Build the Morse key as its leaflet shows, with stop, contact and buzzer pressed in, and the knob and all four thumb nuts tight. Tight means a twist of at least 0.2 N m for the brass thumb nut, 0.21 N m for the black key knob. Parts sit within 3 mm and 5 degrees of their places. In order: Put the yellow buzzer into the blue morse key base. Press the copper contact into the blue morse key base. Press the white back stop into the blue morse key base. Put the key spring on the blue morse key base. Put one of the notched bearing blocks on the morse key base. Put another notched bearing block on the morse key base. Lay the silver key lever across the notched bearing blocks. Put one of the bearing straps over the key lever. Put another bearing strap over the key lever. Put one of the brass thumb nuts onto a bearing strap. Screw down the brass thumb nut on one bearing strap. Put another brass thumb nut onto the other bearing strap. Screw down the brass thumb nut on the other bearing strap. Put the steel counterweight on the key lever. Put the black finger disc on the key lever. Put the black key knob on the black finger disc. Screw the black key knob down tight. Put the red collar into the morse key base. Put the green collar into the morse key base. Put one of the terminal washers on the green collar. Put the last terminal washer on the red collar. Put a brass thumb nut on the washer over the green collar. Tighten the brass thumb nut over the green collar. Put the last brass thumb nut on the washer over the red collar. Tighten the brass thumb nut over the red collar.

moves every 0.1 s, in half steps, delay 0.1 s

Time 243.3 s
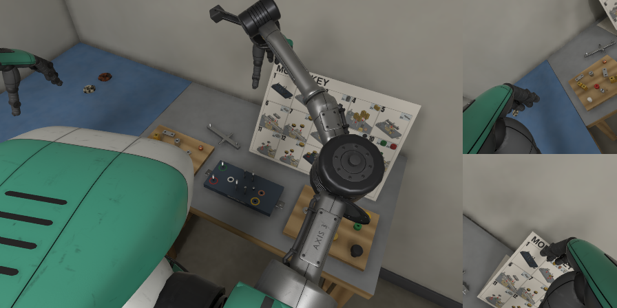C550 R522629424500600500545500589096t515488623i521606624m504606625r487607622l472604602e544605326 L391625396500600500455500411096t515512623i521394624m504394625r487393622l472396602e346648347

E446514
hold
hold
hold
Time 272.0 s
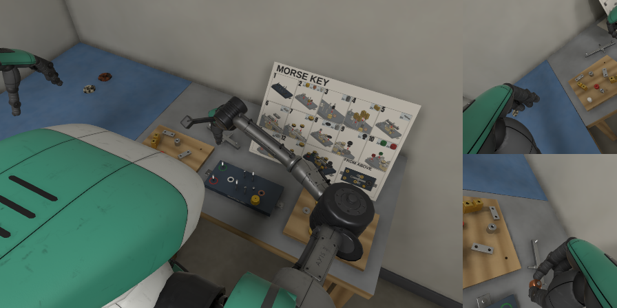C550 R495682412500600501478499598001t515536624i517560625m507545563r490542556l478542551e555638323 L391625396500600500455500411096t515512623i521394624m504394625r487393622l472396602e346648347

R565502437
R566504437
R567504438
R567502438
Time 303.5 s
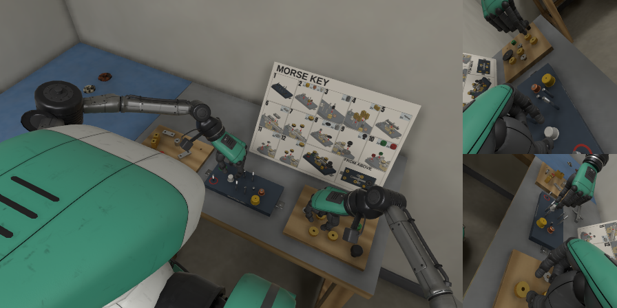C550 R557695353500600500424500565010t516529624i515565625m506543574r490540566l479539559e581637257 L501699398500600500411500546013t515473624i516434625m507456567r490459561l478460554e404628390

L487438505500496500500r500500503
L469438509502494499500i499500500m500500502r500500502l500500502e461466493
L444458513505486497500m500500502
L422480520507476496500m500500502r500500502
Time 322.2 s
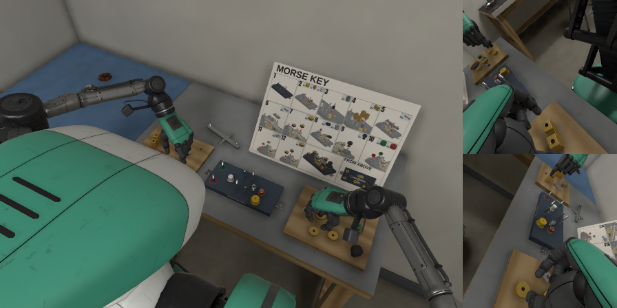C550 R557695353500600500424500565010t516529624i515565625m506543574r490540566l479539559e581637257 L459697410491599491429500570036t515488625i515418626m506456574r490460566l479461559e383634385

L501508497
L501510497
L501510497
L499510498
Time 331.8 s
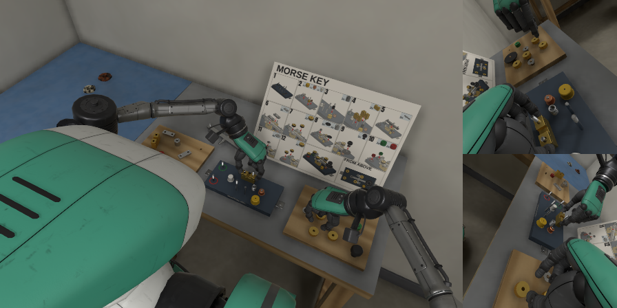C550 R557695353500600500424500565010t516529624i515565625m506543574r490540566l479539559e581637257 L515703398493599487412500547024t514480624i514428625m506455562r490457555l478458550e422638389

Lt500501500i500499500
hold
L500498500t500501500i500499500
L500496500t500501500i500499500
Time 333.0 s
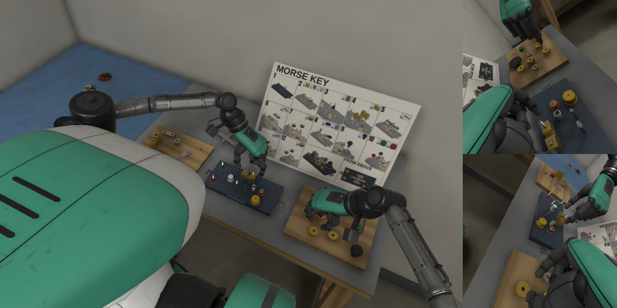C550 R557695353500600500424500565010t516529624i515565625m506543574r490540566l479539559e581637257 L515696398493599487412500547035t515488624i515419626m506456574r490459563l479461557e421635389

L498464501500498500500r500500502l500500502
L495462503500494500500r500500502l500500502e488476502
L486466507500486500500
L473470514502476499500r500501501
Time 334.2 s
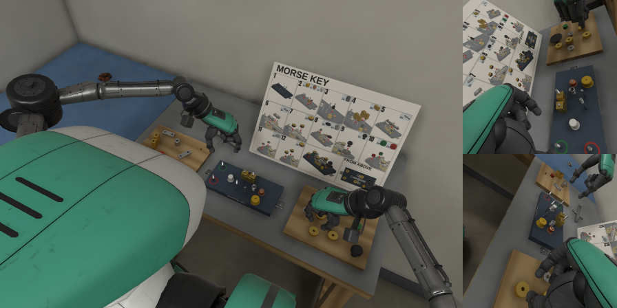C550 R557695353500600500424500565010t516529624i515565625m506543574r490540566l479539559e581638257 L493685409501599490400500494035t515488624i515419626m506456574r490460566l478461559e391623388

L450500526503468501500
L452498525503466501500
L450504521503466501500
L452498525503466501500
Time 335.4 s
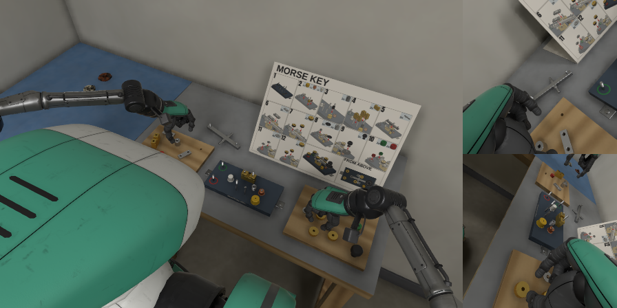C550 R557695353500600500424500565010t516529624i515565625m506543574r490540566l479539559e581637257 L461685424504600497433501426035t515488624i515419626m506456574r490460566l478461559e366621375

L449498524502466504500
L450498526502468504500
L452500525501468502500
Re501500502 L454500524501468502500e488498490
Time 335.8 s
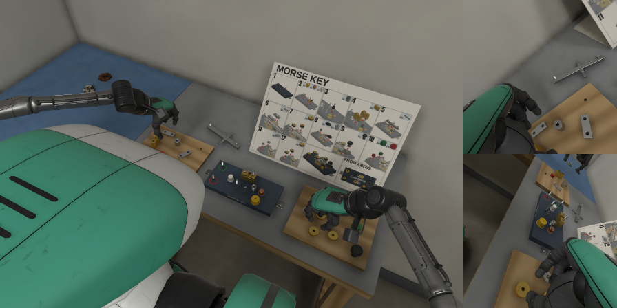C550 R557695353500600500424500565010t516529624i515565625m506543574r490540566l479539559e581637257 L450685430503600499453500412035t515488624i515419626m506456574r490460566l478461559e361622371

L456502523502470504500
L460504523502472504500
L464510518499474503500
L470516516499476503500
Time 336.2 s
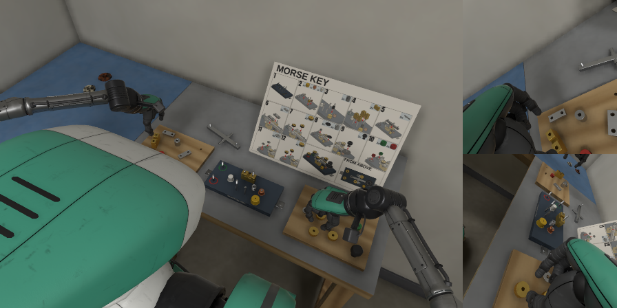C550 R557695353500600500424500565010t516529624i515565625m506543574r490540566l479539559e581637257 L441686434501600500473500404035t515488624i515419626m506456574r490460566l478461559e360623370

L479522511501484502500
L489528506501492502500
L496528502
L500524500
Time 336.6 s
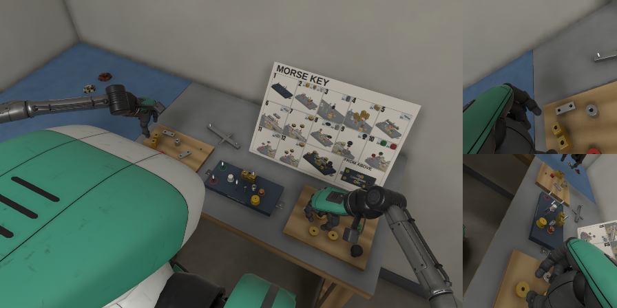C550 R557695353500600500424500565010t516529624i515565625m506543574r490540566l479539559e581637257 L438692436500600500481500402035t515488624i515419626m506456574r490460566l478461559e360624371

L500520500
L500518500
L500514500
L500510500
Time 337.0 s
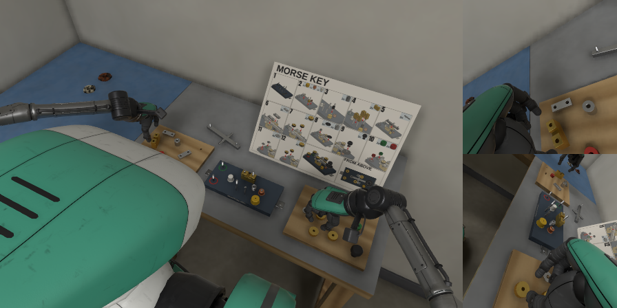C550 R557695353500600500424500565010t516529624i515565625m506543574r490540566l479539559e581637257 L438696436500600500481500402035t515488624i515419626m506456574r490460566l478461559e361625371

L500508500
hold
L500502500
hold
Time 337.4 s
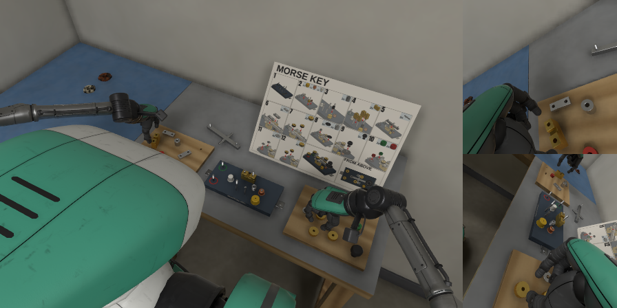C550 R557695353500600500424500565010t516529624i515565625m506543574r490540566l479539559e581637258 L438697436500600500481500402035t515488624i515419626m506456574r490460566l478461559e361625372

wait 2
L499502498
L499504498
L502508499
L503510501
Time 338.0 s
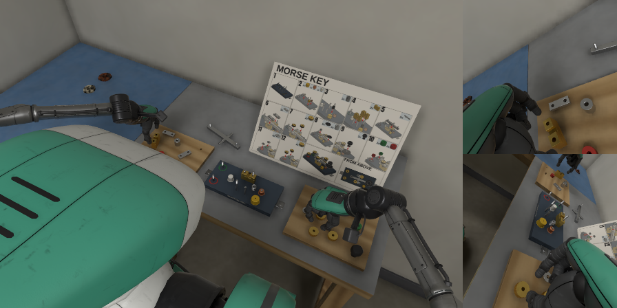C550 R557695353500600500424500565010t516529624i515565625m506543574r490540566l479539559e581637258 L438698436500600500481500402035t515488624i515419626m506456574r490460566l478461559e361625372

L501512502500498500500
L500512500
L502512499
L502510499
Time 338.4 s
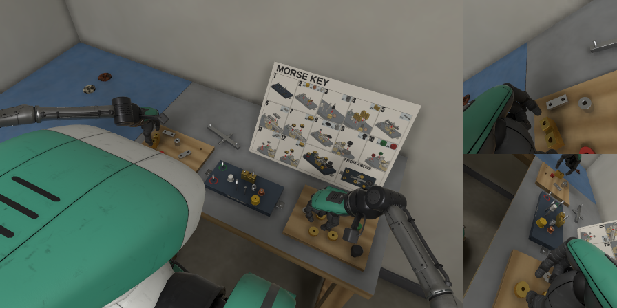C550 R557695353500600500424500565010t516529624i515565625m506543574r490540566l479539559e581637258 L438701436500600500482500402035t515488624i515419626m506456574r490460566l478461559e362626373

L500510500
L500510500
L500510500
L500508500
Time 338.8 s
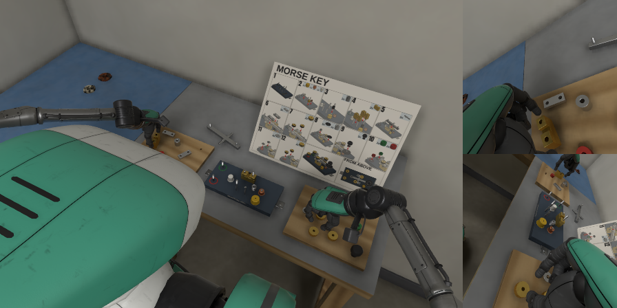C550 R557695353500600500424500565010t516529624i515565625m506543574r490540566l479539559e581637257 L439703436500600500482500402035t515488624i515419626m506456574r490460566l478461559e363626373

L500506500
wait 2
Lt500499500i500501500
Lt500495500i500505500
hold
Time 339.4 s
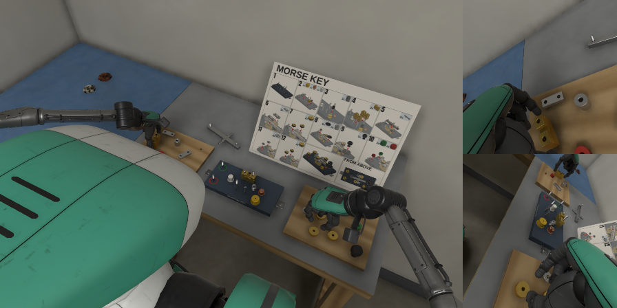C550 R557695353500600500424500565010t516529624i515565625m506543574r490540566l479539559e581637257 L439704436500600500482500402035t515488624i515419626m506456574r490460566l478461559e363626373

Lt500495500i500505500
Lt500496500i500505500
Lt500496500i500506500
Lt500496500i500501500
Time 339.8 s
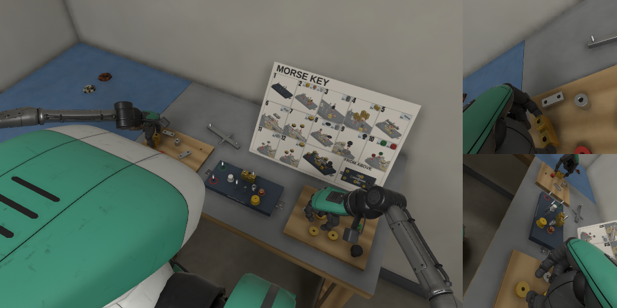C550 R557695353500600500424500565010t516529624i515565625m506543574r490540566l479539559e581637258 L439704436500600500482500402026t515481624i515425626m506456574r490460566l478461559e363626373

Lt500493499i501508498
Lt501482496i502520495m500500497r500500498l501500498
Lt502471492i504530491r500500497
Lt503470491i504530490m500500497r500500497l501500497
Lt502469491i504531490m500500497r500500497
Lt503469491m500500497r500500497l500500498
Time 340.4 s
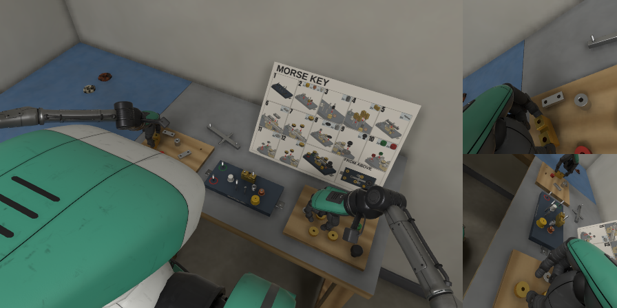C550 R557695353500600500424500565010t516529624i515565625m506543574r490540566l479539559e581637258 L439704436500600500482500402023t515480624i514427625m506456570r490460562l479461556e363626373

Lm500500497r500500497l500500498
Lm500500497r500500497l500499498
hold
Lt502469490m500500497r500499498l500499498
L500498500
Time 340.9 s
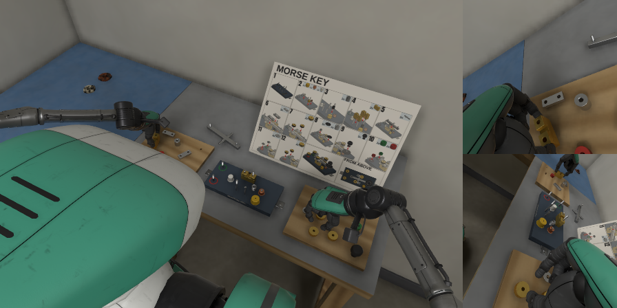C550 R557695353500600500424500565010t516529624i515565625m506543574r490540566l479539559e581637258 L439704436500600500482500402023t515480624i514428625m506456566r490460559l479460553e363626373

L500494500
L502490499m500499498r500499498l500499498
L502486499
L500482500
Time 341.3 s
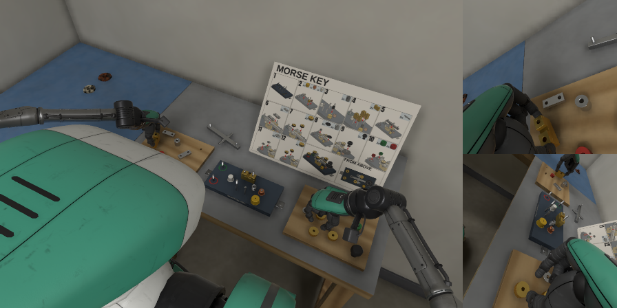C550 R557695353500600500424500565010t516529624i515565625m506543574r490540566l479539559e581637257 L439703436500600500482500402023t515480624i514427625m506455563r490459556l478459551e363626373

L500478500r499498499
L502474499
L502472499
L500470500
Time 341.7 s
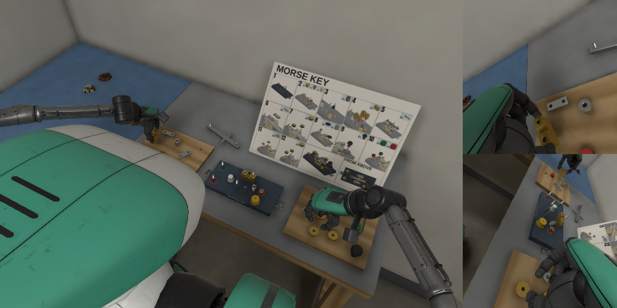C550 R557695353500600500424500565010t516529624i515565625m506543574r490540566l479539559e581637258 L439698436500600500482500402023t515480624i514427625m506455563r490457556l478458551e362625372

L500466500500506500500
L500462500500512500500
L504458498500518500500
L509458491500524500500
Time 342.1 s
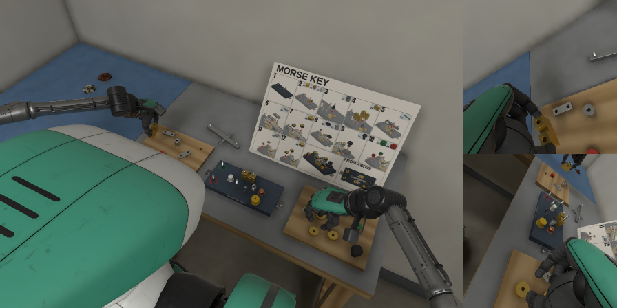C550 R557695353500600500424500565010t516529624i515565625m506543574r490540566l479539559e581637258 L439690436500600500474500404023t515480624i514427625m506455563r490457556l478458551e360624370

L519462485500530500500
L532472479500532500500
L540484473500532500500
L543494469500534500500
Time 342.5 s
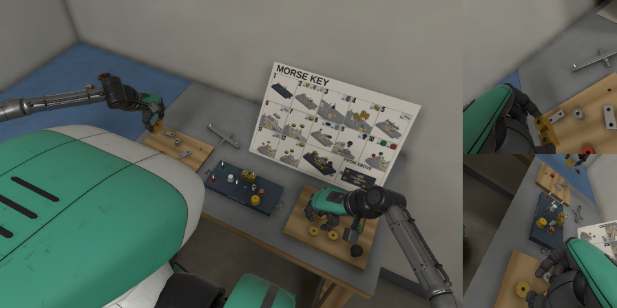C550 R557695353500600500424500565010t516529624i515565625m506543574r490540566l479539559e581637257 L445684432500600500452500412023t515480624i514427625m506455563r490457556l478458551e359624370

L543500469500534500500
L542500467500534500500
L542500467499534498500
L544498468499534498500e515490512
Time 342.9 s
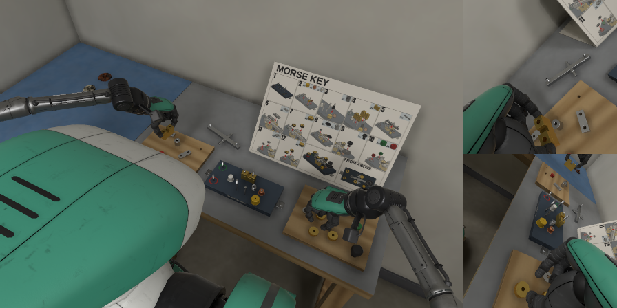C550 R557695353500600500424500565010t516529624i515565625m506543574r490540566l479539559e581637258 L455684425500600500431500427023t515480624i514427625m506455563r490457556l478458551e361623372

Re500504500 L544498468500534500500
L543496466500534500500t501469491e519490515
L542498467499534498500
L543494471499534498500
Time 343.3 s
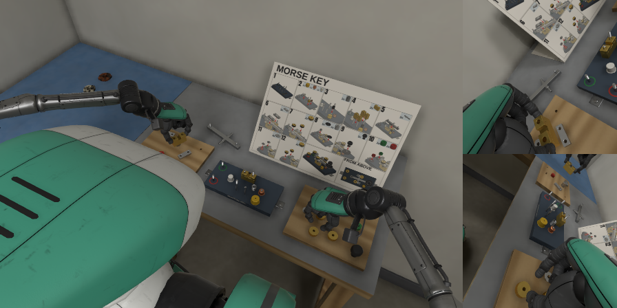C550 R557695353500600500424500565010t516529624i515565625m506543574r490540566l479539559e581637257 L464683418500600500415500448023t514480624i514427625m506455563r490457556l478458551e366621375

L543504469498534501500
L544500468500534500500
L542500467499534498500
L540500468499534498500e529494517
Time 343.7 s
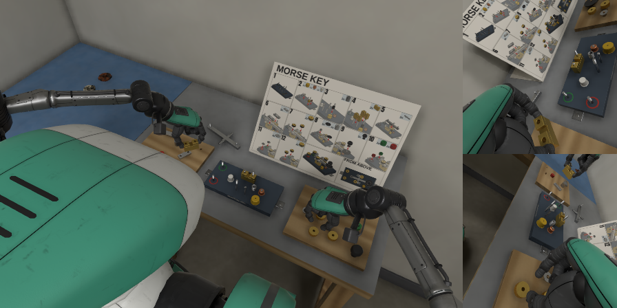C550 R557695353500600500424500565010t516529624i515565625m506543574r490540566l479539559e581637258 L474684411500600500404500471023t514480624i514427625m506455563r490457556l478458551e372621379

L542500467500534500500
L543498466500534500500
L543498466500532500500
L543498469500534500500
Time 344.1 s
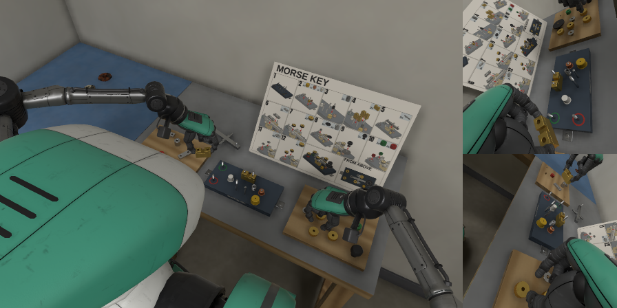C550 R557695353500600500424500565010t516529624i515565625m506543574r490540566l479539559e581637258 L483684404500600500400500496023t514480624i514427625m506455563r490457556l478458551e380621383

L543498469499534498500
L543498469499534498500
L543498469500532500500e546502515
L543498469500532500500
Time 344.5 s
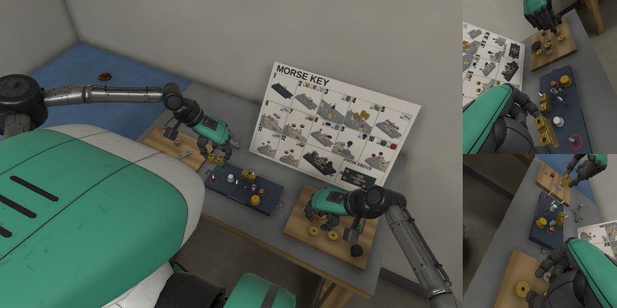C550 R557695353500600500424500565010t516529624i515565625m506543574r490540566l479539559e581637258 L493684398500600500402500522023t514480624i514427625m506455563r490457556l478458551e389622387

L542496472501532497500
L537498472500530500500
L534498474500524500500
L530498475500518500500
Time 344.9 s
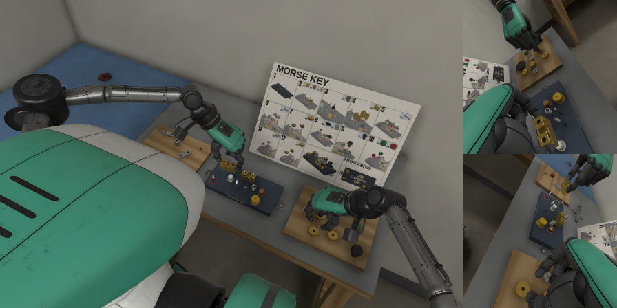C550 R557695353500600500424500565010t516529624i515565625m506543574r490540566l479539559e581637258 L501684392500600500410500543023t514480624i514427625m506455563r490457556l478458551e399624389

L527498479500512500500e531496504
L526502480
L523506484
L518506486
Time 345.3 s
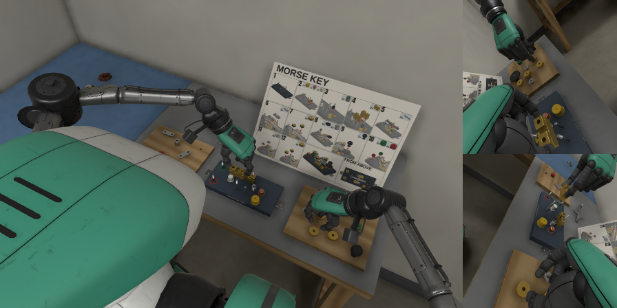C550 R557695353500600500424500565010t516529624i515565625m506543574r490540566l479539559e581637257 L507685388500600500412500548023t514480624i514427625m506455563r490457556l478458551e406624390

L511512490
L504514495
L500514500
L500510500
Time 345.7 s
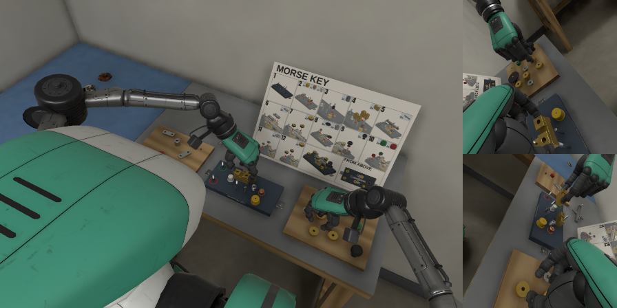C550 R557695353500600500424500565010t516529624i515565625m506543574r490540566l479539559e581637257 L508688386500600500412500548023t514480624i514427625m506455563r490457556l478458551e407625390

L500506500
L500504500
hold
L499500498t504469490
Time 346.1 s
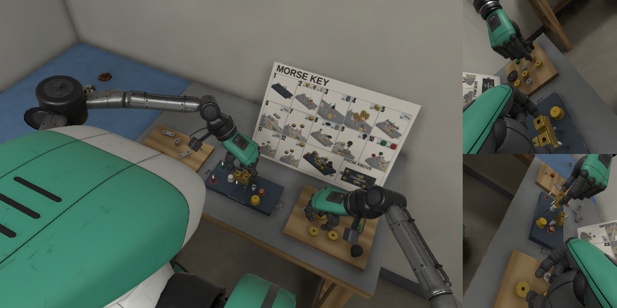C550 R557695353500600500424500565010t516529624i515565625m506543574r490540566l479539559e581637257 L509689387500600500412500548023t514480624i514427625m506455563r490457556l478458551e407626390

hold
hold
hold
hold
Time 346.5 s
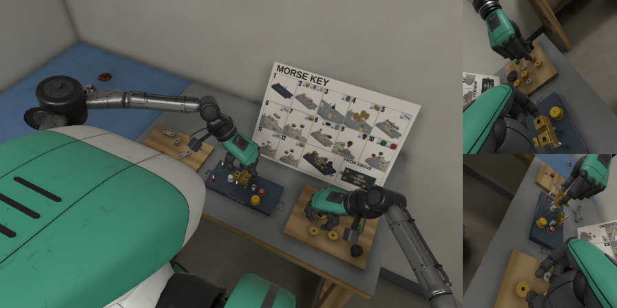C550 R557695353500600500424500565010t516529624i515565625m506543574r490540566l479539559e581637257 L508689386500600500412500548023t515480624i514427625m506455563r490457556l478458551e407626390

L498500501498500501500
L498502501496500502500
L500502500
L502504499
L499508498
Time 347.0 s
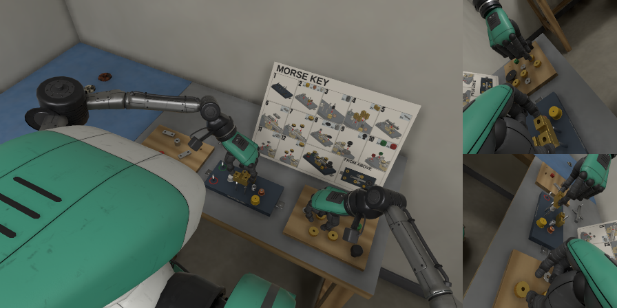C550 R557695353500600500424500565010t516529624i515565625m506543574r490540566l479539559e581637257 L508690387499600498412500548023t515480624i514427625m506455563r490457556l478458551e408627390

L499510498
L500510500
L500510500
L499510498
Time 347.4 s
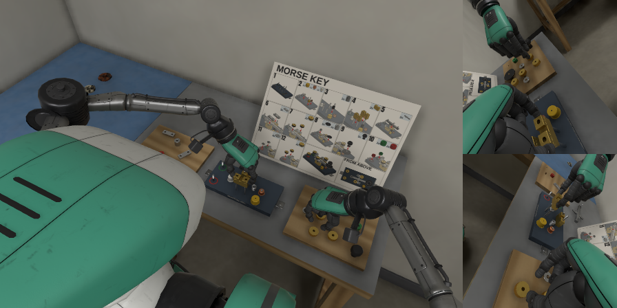C550 R557695353500600500424500565010t516529624i515565625m506543574r490540566l479539559e581637257 L508692386499600498412500548023t515480624i514427625m506455563r490457556l478458551e408628390

L499510498
L499510498e502498499
L500510500
L500508500
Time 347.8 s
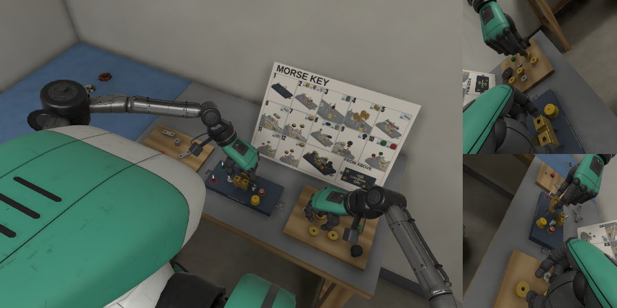C550 R557695353500600500424500565010t516529624i515565625m506543574r490540566l479539559e581637257 L508695386499600498412500548023t515480624i514427625m506455563r490457556l478458551e408628390

L498510501
L498510501
L498510501
L500510500
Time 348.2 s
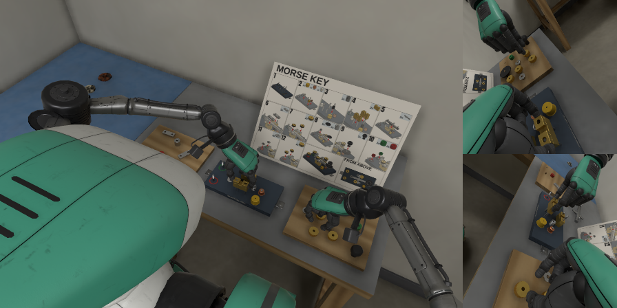C550 R557695353500600500424500565010t516529624i515565625m506543574r490540566l479539559e581637257 L508697386499600498412500548023t515480624i514427625m506455563r490457556l478458551e408630390

L500510500
L500508500
L500508500
L502510499
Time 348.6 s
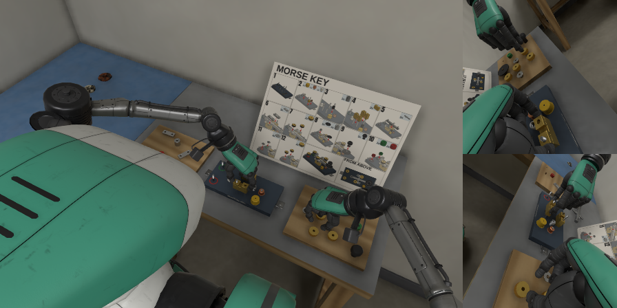C550 R557695353500600500424500565010t516529624i515565625m506543574r490540566l479539559e581637257 L508700387499600498412500548023t515480624i514427625m506455563r490457556l478458551e409631390

L502510499
L500510500
L500510500
L499510498
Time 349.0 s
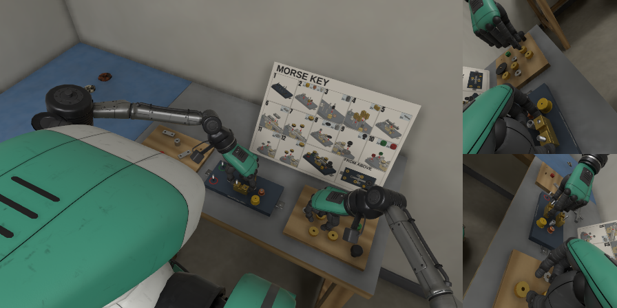C550 R557695353500600500424500565010t516529624i515565625m506543574r490540566l479539559e581637257 L508702386499600498412500548023t515480624i514427625m506455563r490457556l478458551e409633390

hold
L500500500
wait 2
Lt501479495i504521495
Lt500495499i501505499
